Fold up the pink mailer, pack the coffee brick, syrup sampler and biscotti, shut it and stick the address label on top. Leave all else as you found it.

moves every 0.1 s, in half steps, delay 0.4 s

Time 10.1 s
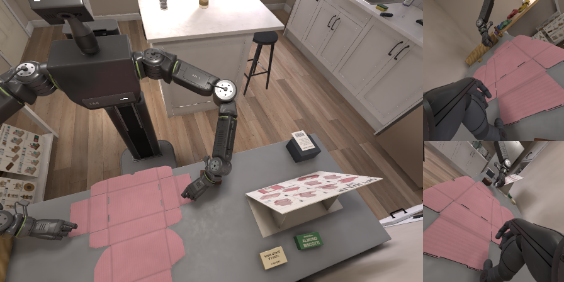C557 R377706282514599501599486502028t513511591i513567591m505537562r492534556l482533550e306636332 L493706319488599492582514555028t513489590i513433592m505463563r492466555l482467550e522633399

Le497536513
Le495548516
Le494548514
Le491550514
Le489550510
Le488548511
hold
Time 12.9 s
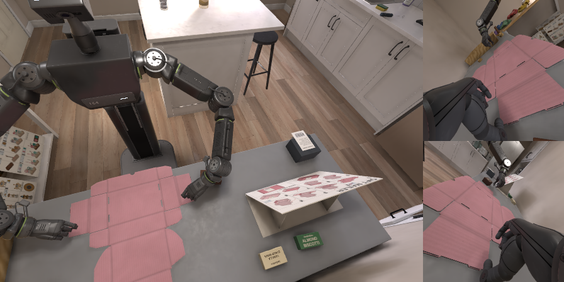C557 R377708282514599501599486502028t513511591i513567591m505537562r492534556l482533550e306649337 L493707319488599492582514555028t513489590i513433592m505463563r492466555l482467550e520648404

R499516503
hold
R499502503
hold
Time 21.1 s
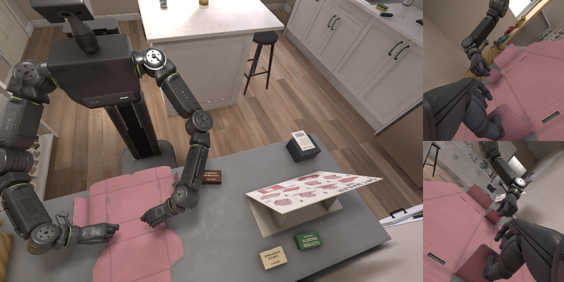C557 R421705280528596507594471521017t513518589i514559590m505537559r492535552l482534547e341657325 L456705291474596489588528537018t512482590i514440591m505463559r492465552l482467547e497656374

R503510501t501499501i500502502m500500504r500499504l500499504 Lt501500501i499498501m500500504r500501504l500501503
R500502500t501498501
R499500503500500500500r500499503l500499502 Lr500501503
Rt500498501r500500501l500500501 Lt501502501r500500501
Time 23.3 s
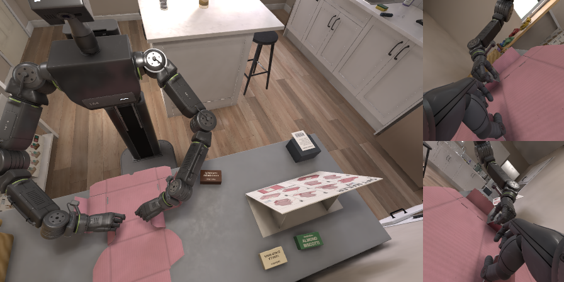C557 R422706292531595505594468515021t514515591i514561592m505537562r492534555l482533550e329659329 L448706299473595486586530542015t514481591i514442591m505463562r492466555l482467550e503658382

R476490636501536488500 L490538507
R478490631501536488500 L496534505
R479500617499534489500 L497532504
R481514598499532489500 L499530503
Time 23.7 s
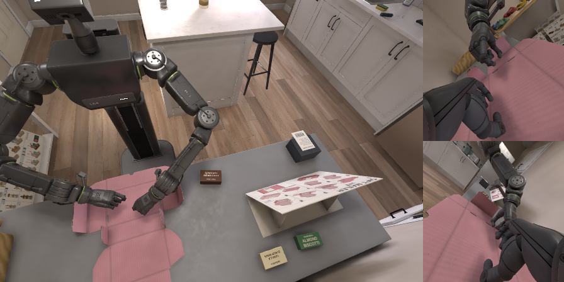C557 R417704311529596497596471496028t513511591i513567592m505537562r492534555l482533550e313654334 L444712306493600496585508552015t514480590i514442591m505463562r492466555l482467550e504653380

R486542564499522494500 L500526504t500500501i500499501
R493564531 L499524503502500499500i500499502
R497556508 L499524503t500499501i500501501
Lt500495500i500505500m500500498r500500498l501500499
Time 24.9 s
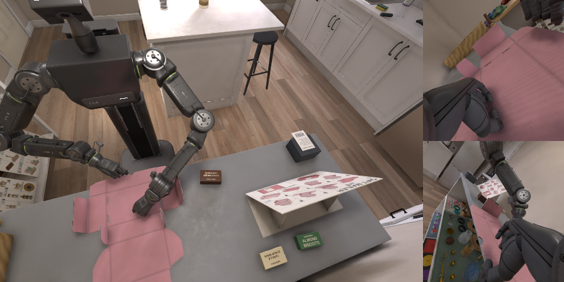C557 R411712342535593487587462468028t513511590i513568592m505537562r492534555l482533550e301673361 L442719306500600499584501555005t514472586i515446587m505463559r492466553l483467548e501655377

R509512473 Li499496504m500500501l500499500
R509486473 Lm500500502r500499501l500499501
R509464478 Lt500507504m500500503r500500502l500500502
R509444478 Li499495504m500500503r500500503
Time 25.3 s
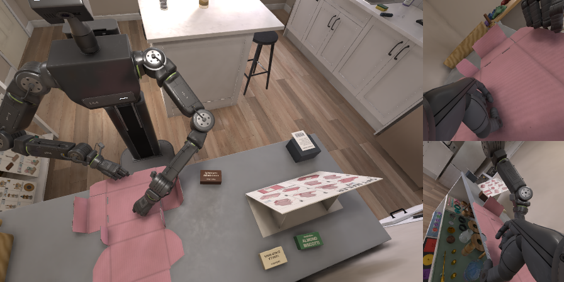C557 R411716341535593487587462468028t513511590i513568592m505537562r492534555l482533550e302674362 L443719306499600499584501555004t514471586i515447587m505463556r492466550l482467545e501655377

R512434471500502500500t500501500i500499500 Lm500500503l500501502
R515432459
R517442446500504500500t497502499 Lr500500501l500500502
R520458434500508500500t497507499i500495499m500500499r500500499l500500499 Lm500500501
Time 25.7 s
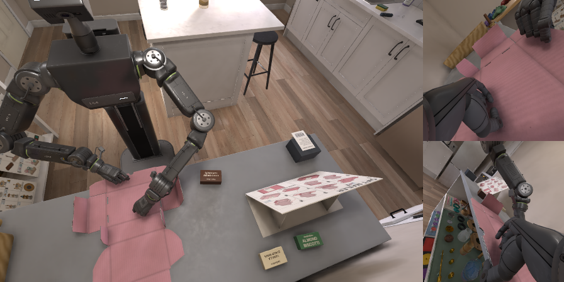C557 R412716337535593487587462468029t514511591i513568592m505537562r492534555l482533550e303673359 L443719306499600499584501554004t514472586i515447587m505463557r492466551l482466546e501655377

R520476426500512500500t497512498i501490497m500500497r500500498l500500498 Lm500500501r500500501
R519494423500514500500t498519496i502484494r500500497l501500498
R518512426500514500500t499520495i503485494m500500497l501500498 Lm500500501
R519526432498512501500t499517495i502489496m500500497r500500498l501500498
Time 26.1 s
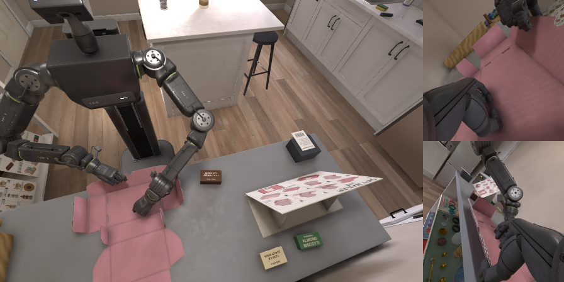C557 R414706331535593487586462467030t516509591i513567592m505537562r492534555l482533550e304670353 L443719306500600499584501555004t514472586i515447587m505464560r492466553l482467548e501655377

R516530449498508501500t499513496i501493499r500500498
R509520470t498489503i498511505m500500502r500500503l500500502
Rt497484505m500500502r500501503l500500502
Rt497480506i498513505m500500502 Lr500500501
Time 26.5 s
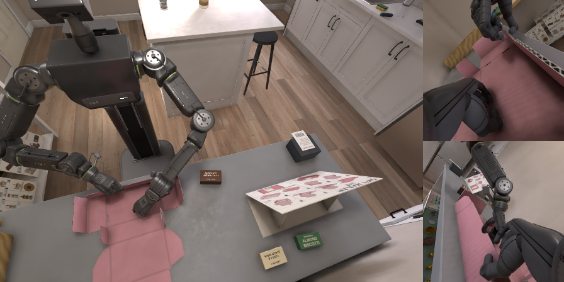C557 R417704319534593485584462460010t516522589i515552587m505537559r492534553l483533548e309670348 L443719306500600499584501555004t514472586i515447587m505464561r492466554l482467549e501655377

Rt496484504m500500503r500500502l500500501
Rt496487502m500500503l500500501
Rt496490501
hold
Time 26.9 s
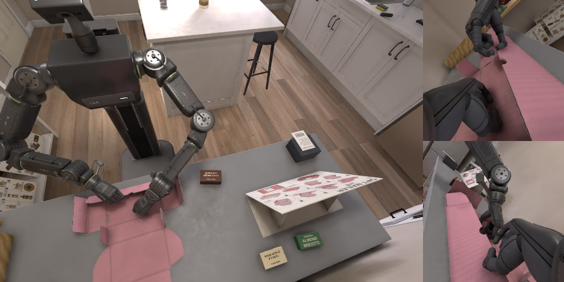C557 R419707312534593483582462458008t516525588i515556590m505537559r492534554l483533549e312671347 L443719306499600499584501554005t514472586i515447587m505464561r492466554l482467549e501655377

Rt496495501
hold
Rt496497500
Rt496498500
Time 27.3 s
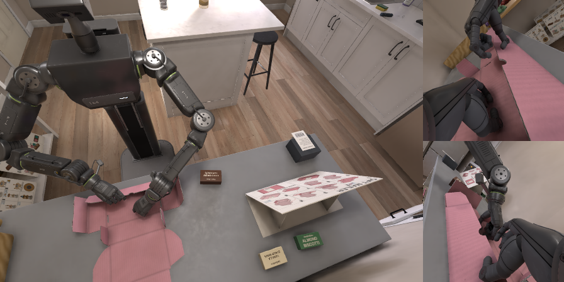C557 R419706312534593483582462458022t515514591i514561592m505537562r492534556l482533550e312671347 L443719306499600499584501555005t514472586i515446587m505464561r492466555l482467549e501655377

Rt496500499
Rt496500499
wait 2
Rt496499500
hold
Rt497498500
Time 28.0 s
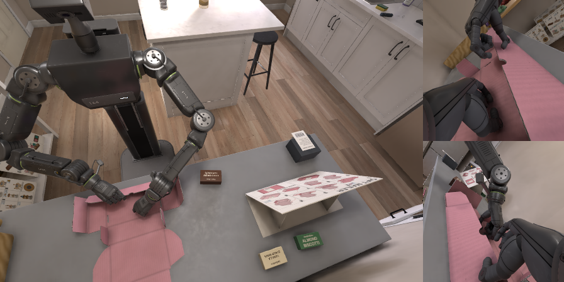C557 R419707313533593483582462457023t515513590i514561592m505537562r492534556l482533550e312671347 L443719306499600499584501555005t514472586i515446587m505464561r492466555l482467549e501655377

hold
Rt498498500
hold
Rt499498500
hold
Rt500497500
hold
Rt500497500
hold
Rt500497500
Rt500497500
R496506509503500505500t498489501i499507500
R484502526508498516500t497489501
R471502540513498525500t496490500
R458502544515496528500t496497499
R446508539513496529500
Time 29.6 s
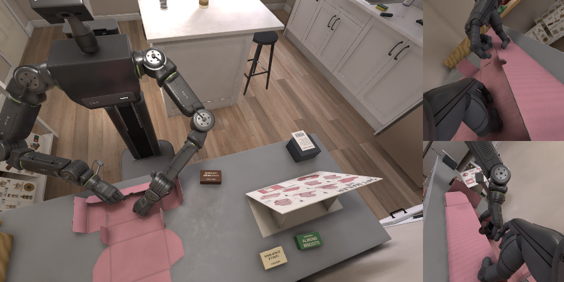C557 R419707312533593483582462458024t517512590i514561592m505537562r492534556l482533550e312671347 L443719306500600499584501555005t514472587i515446587m505464561r492466555l482467549e501655377

R435518531512496528500t497500499
R425524516512496523500t498501499
R420528501510498520500t500505500
R416530485508500516500t501507499
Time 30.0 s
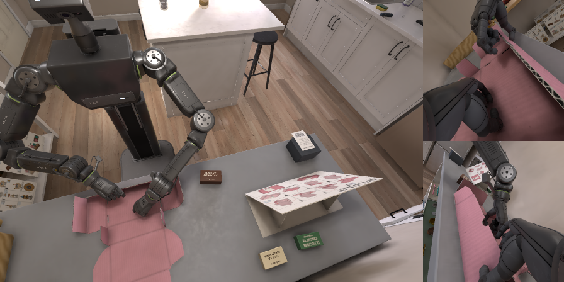C557 R414707318523597489586474456038t514502592i513568592m505537562r492534556l482533550e311668346 L443719306499600499584501554005t514472586i515446587m505464561r492466555l482467549e501655377

R415530474506502512500t502507499
R428522474505502509500
R456512485
hold
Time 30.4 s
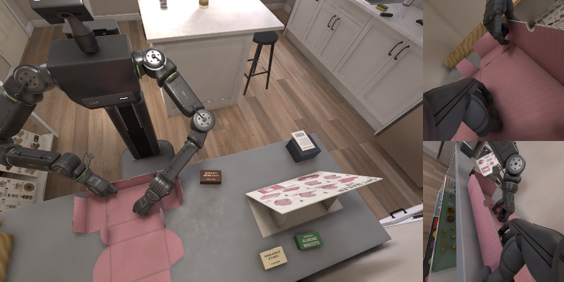C557 R402711321510599495590489457036t511504591i513568592m505537562r492534556l482533550e304662347 L443719306499600499584501554005t514472587i515446587m505464561r492466555l482467549e501655377

R497502499
Re500494496
hold
hold
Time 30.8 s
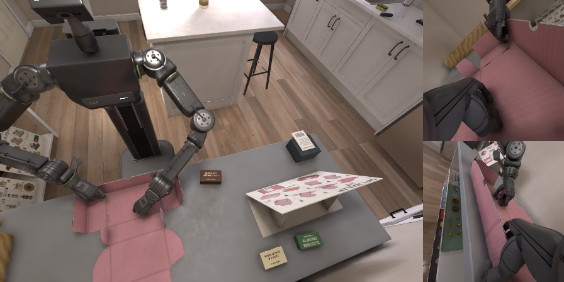C557 R389715318504600498590496456029t513511591i513568592m505537562r492534556l482533550e297656349 L443719306500600499584501554005t514472587i515447587m505464561r492466555l482467549e501655377

hold
R506502481500490500500
R515502463500480500500t500498501i500503501
R524498454500468500500t499497502
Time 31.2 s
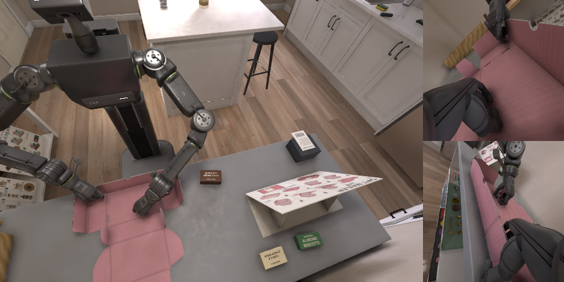C557 R389715318504600498590496456029t513511590i513568592m505537562r492534556l482533550e297655349 L443719306500600499584501554005t514472587i515447587m505464561r492466555l482467549e501655377

R532494457500462500500t499498501
R540490464500458500500t500494504i500504503
R547486469499456498500t501495503i499503503
R552482480500454496500t500492507i500505506
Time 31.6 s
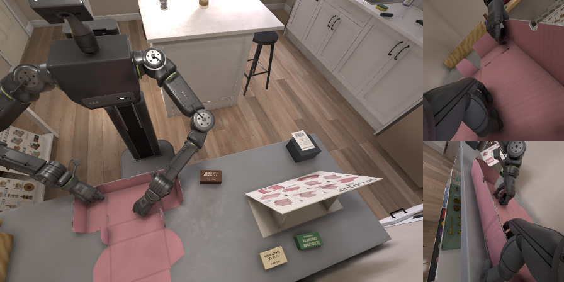C557 R389715315504600499592496460029t513511591i513568592m505537562r492534556l482533550e298655347 L443719306500600499584501554005t514472587i515447587m505464561r492466555l482467549e501655377

R555482489498454492500t499494506i500503505
R555480501499458489500
R555482510501462488500t498497503i500502502
R553484520503468487500t499498503i500503503
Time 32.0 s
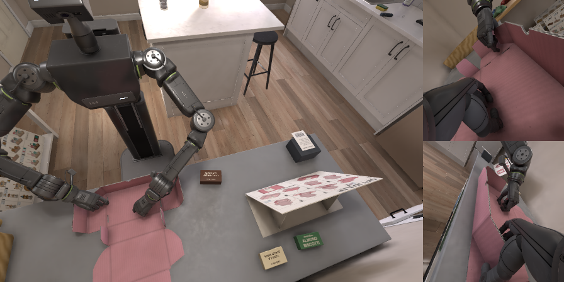C557 R395714308504600500598496483037t513505594i513573595m505537562r492534556l482533550e305654340 L443719306500600499584501554005t514472587i515447587m505464561r492466555l482467549e501655377

R552486527503474487500t499499502i500503503
R549490533501480488500t501501504i500504505
R546492537502484490500t500502503i500502504
R542498541t501504502i500501502
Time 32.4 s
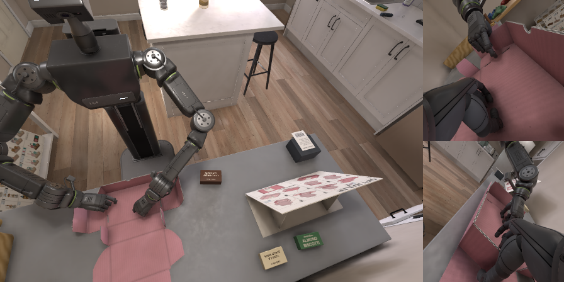C557 R404711308509600501599491508045t512499600i513577600m505537562r492534556l482533550e313656335 L443719306500600499584501554005t514472587i515447587m505464561r492466555l482467549e501655377

R537502546t503504501e518506495
R529504548
R521504545
R512504532
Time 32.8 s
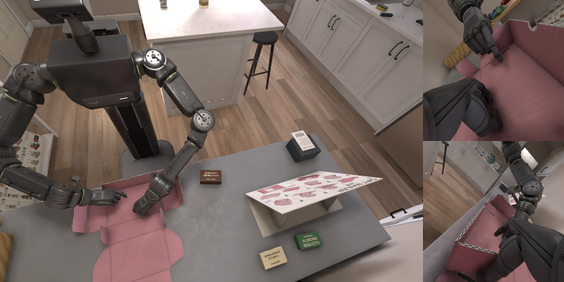C557 R413709313516599504596484522050t512497604i513583605m505537562r492534556l482533550e318659334 L443719306500600499584501554005t514472587i515447587m505464561r492466555l482467549e501655377

Rt501501500
hold
hold
Rt501500500
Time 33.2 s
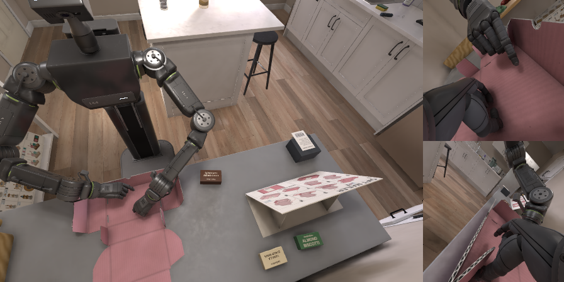C557 R418709320517598504596483524047t513499605i513582605m505537562r492534556l482533550e320660333 L443719306500600499584501554005t514472586i515447587m505464561r492466555l482467549e501655377

hold
Rt500499500
hold
Rt500499499
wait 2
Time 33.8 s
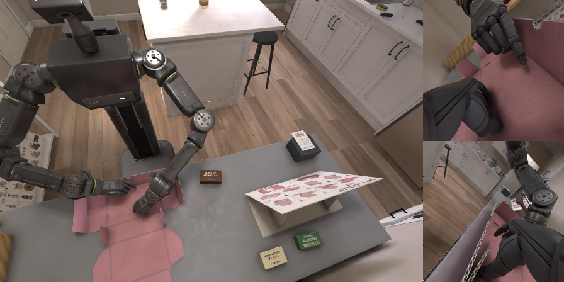C557 R419710322517598504596483524047t513499605i513582605m505537562r492534556l482533550e320660333 L443719306500600499584501554005t514472586i515447587m505464561r492466555l482467549e501655377

Rt501499500
hold
R502502499
Rt501500500
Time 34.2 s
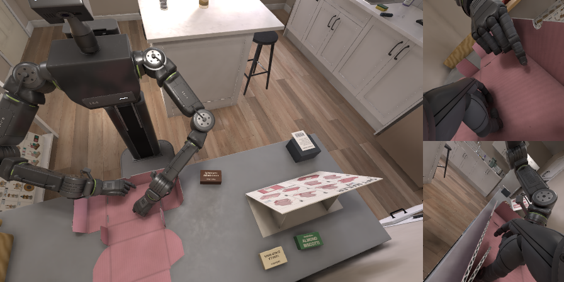C557 R419710322517598504596483524048t513498604i513582605m505537562r492534556l482533550e320660333 L443719306500600499584501554005t514472586i515447587m505464561r492466555l482467549e501655377

hold
Rt502500500
R501500502
hold
Rt502501501
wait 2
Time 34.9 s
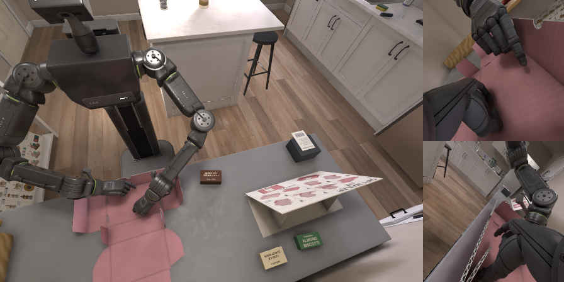C557 R419710322517598504596483523049t513498604i513582605m505537562r492534556l482533550e320660333 L443719306500600499584501554005t514472586i515447587m505464561r492466555l482467549e501655377

hold
Rt501500500
R502500499t500501500i500498498 L503516505t500507504
R507498496t499503500i500497501 L505494506t500509504i499493504
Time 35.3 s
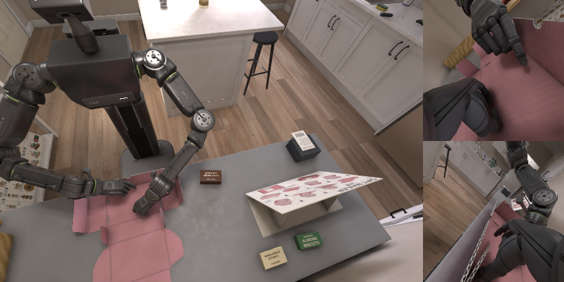C557 R419710322517598504596483524048t514498605i513582605m505537562r492534556l482533550e320660333 L443719306500600499584501554005t514472587i515447587m505464561r492466555l482467549e501655377

R513496491499502503500t499511501i500489502m500500499r500500498l500500499 L509468509t498513504i498489504m500500501l500501501e515478503
R519496488499504503500t500519499i501482501m500500497r500500497l500500498 L516442519t499514503i498487503e531464513
R519494488497504504500t500520499i501479500 L525422532t498510501
R517494489497504504500t501516498i501485498m500500497r500500497l501500498 L533414551t499505500
R513494486497506504500t500507499i500494499m500500497l501500498 L541414562t501503500
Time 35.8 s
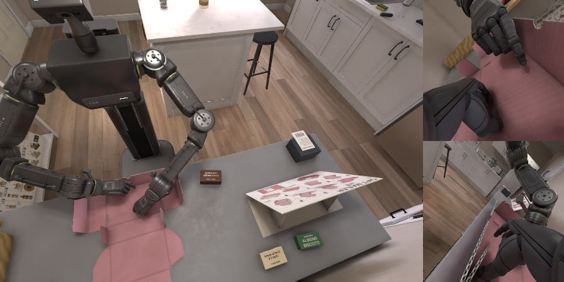C557 R419710322517598504596483523047t514499605i513580605m505537562r492534556l482533550e321660333 L443719306500600500584500554007t514474587i515446588m505464561r492466555l482467549e501654377

R510498472499508507500t500501500i500500499r500500498 L541428571500494500500t501501500
R507502456498512510500t500497500i500503500m500500497r499500498l500500498 L537446576501484502500
R502504443497514513500t500496501i500504501r499500498l500500498 L525470579501472502500
R498506436496516513500t499480499i499519499m500500506r500500504l500500504 L519488580499462503500
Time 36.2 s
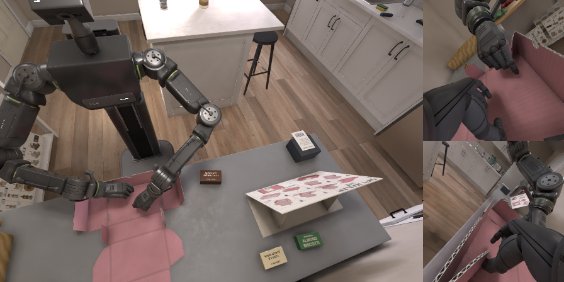C557 R422709319515599503596485522017t513519604i514560606m505537559r492534553l482533548e324660332 L447708310500600500584500554027t512488591i513433591m505464562r492466555l482468550e508648381

R495508435497518515500t499487502i499512500m500500505r500500504l500500504 L512500584499458503500
R495510435497518515500t500497501i500501499m500500502r500501501l500501501 L509504583499456503500
R497516450t501508500i501491499m500500497r500500498l500500498 L509506583499454503500
R497524468497508508500t499493497i500508498m500500502r500500502l500500501 L507512575499456503500
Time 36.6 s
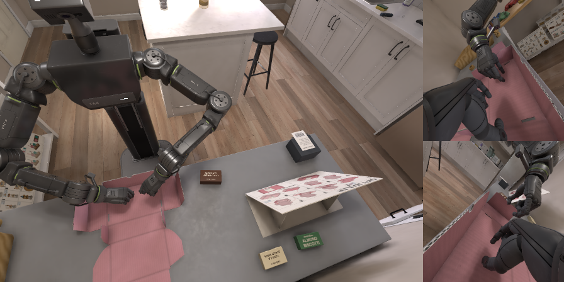C557 R424709313510599502598490516017t513519604i514560605m505537556r492533550l482533546e327659330 L453698322500600499579501561028t513489591i513433591m505464562r492466555l482468550e518642394

R499530485t498489497r500500502l500499502 L507534553499466503500
R499532494r500500502l500500502 L507558526498478501500
R499524498r500500501l500500501 L509582500
R496520500t501497499 L508592485e487532484
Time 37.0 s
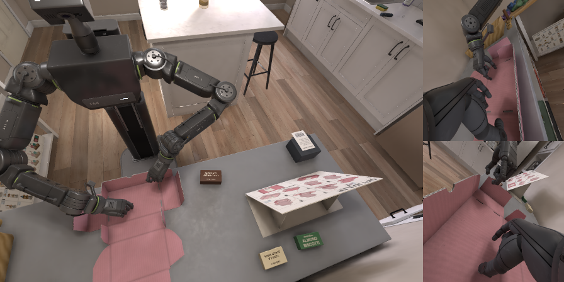C557 R423711302502600501600498507029t513510605i513567605m505537559r492534552l482533547e332658327 L456698336499600498561502579028t513489591i513433591m505464562r492466555l482468550e523642407

R496518500 L505570484e489524483
Rt500497500i500502500 Le494512489
Rt498497500
hold
